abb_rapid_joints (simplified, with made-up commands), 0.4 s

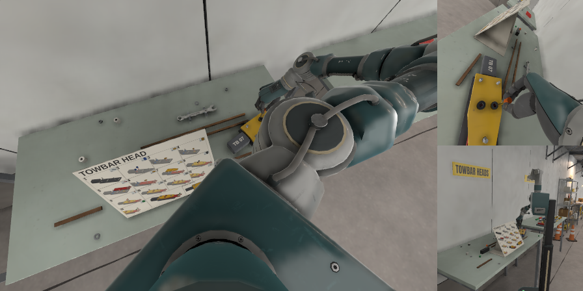R joints 87 117 -126 97 -46 50 77, 196 -488 134, -1 0 -100, 60 80 -1, 6, tips 15 35 124, 23 55 126, 6 57 125, -10 43 56, -22 42 51. Torso joints 887. Base. Head -49 69. Camera 86 -49 733, 24 -27 -93, -76 -65 0
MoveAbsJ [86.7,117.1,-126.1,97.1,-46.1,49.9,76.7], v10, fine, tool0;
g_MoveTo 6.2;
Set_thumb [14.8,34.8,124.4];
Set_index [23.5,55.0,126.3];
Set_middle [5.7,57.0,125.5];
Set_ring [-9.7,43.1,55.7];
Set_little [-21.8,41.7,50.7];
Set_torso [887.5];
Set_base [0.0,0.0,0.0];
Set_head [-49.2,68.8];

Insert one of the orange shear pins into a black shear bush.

MoveAbsJ [87.5,116.3,-128.3,95.6,-44.6,50.3,75.4], v30, fine, tool0;
g_MoveTo 0.0;
Set_thumb [18.0,55.9,116.4];
Set_index [20.6,41.7,121.1];
Set_middle [5.5,46.4,120.4];
Set_ring [-9.8,43.3,55.6];
Set_little [-21.5,41.7,50.7];
Set_base [0.0,-0.1,0.0];
